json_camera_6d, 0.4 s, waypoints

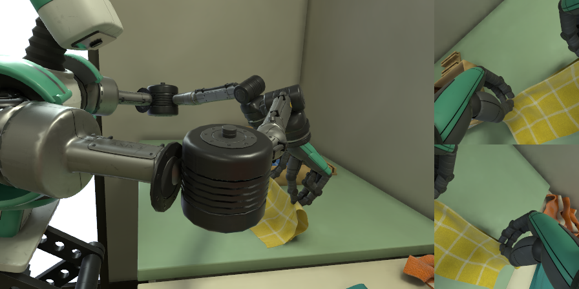R 169 118 745, -26 95 19, 92 19 33, 0, tips 17 45 122, 24 57 124, 6 55 124, -10 43 56, -22 42 51. L 129 76 891, -26 95 19, -93 -19 -33, 0, tips 17 -45 122, 23 -57 124, 6 -54 123, -10 -43 56, -22 -42 51. Base. Camera 377, 4 -96 -26
{"right": {"position": [0.169, 0.118, 0.745], "rotation": [-0.274, -0.262, 0.925, 0.925, 0.192, 0.329], "gripper": 0.000, "thumb": [0.017, 0.045, 0.122], "index": [0.024, 0.057, 0.124], "middle": [0.006, 0.055, 0.124], "ring": [-0.010, 0.043, 0.056], "little": [-0.022, 0.042, 0.051]}, "left": {"position": [0.129, 0.076, 0.891], "rotation": [0.275, 0.257, -0.926, -0.927, -0.185, -0.327], "gripper": 0.000, "thumb": [0.017, -0.045, 0.122], "index": [0.023, -0.057, 0.124], "middle": [0.006, -0.054, 0.123], "ring": [-0.010, -0.043, 0.056], "little": [-0.022, -0.042, 0.051]}, "base": [0.000, 0.000, 0.000]}

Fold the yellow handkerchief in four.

{"right": {"position": [0.183, 0.131, 0.753], "rotation": [-0.275, -0.266, 0.924, 0.918, 0.213, 0.334], "gripper": 0.000, "thumb": [0.017, 0.055, 0.118], "index": [0.023, 0.053, 0.122], "middle": [0.006, 0.050, 0.122], "ring": [-0.010, 0.043, 0.056], "little": [-0.021, 0.041, 0.051]}, "left": {"position": [0.143, 0.090, 0.899], "rotation": [0.276, 0.252, -0.927, -0.921, -0.205, -0.330], "gripper": 0.000, "thumb": [0.017, -0.053, 0.118], "index": [0.023, -0.051, 0.122], "middle": [0.006, -0.052, 0.122], "ring": [-0.010, -0.043, 0.056], "little": [-0.021, -0.041, 0.051]}, "base": [0.000, 0.000, 0.000]}
